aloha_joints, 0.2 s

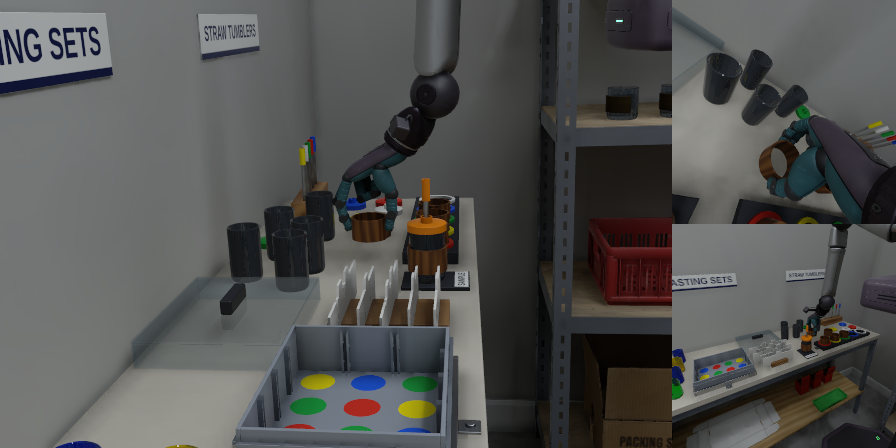R joints 0 72 4 104 20 -35 -9, 531 17 65, 0 -1 -100, 98 -21 0, 52, tips 15 12 124, 24 78 125, 7 79 125, -9 41 58, -21 40 53. Torso joints 899. Base. Camera 373 1251 385, 16 -95 -25, -99 -16 -5
[-0.005, 1.259, 0.070, 1.817, 0.356, -0.604, -0.153, 0.54, 0.015, 0.012, 0.124, 0.024, 0.078, 0.125, 0.007, 0.079, 0.125, -0.009, 0.041, 0.058, -0.021, 0.040, 0.053, 0.899, 0.000, 0.000, 0.000]

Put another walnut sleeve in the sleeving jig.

[0.114, 1.152, 0.044, 1.943, 0.241, -0.606, -0.141, 0.39, 0.016, 0.026, 0.123, 0.023, 0.071, 0.124, 0.007, 0.071, 0.123, -0.010, 0.042, 0.056, -0.021, 0.041, 0.052, 0.898, 0.000, 0.000, 0.000]
